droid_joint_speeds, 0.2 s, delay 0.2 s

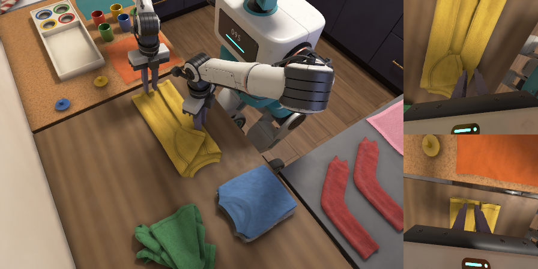R joints 124 35 -118 118 103 -69 -14, 418 -135 38, 16 0 -99, -99 0 -16, 22. L joints 134 25 -124 123 -60 62 19, 341 99 39, 1 0 -100, -86 -51 -1, 21. Torso joints 214. Base. Camera 594 540 808, -26 -44 -86, -86 52 -1

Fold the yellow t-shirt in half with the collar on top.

[0.19, 0.02, -0.02, -0.08, 0.36, -0.15, 0.18, 0.74, 0.06, -0.11, 0.10, -0.25, 0.22, 0.16, 0.13, 0.74, -0.002, 0.000, 0.000, 0.00]
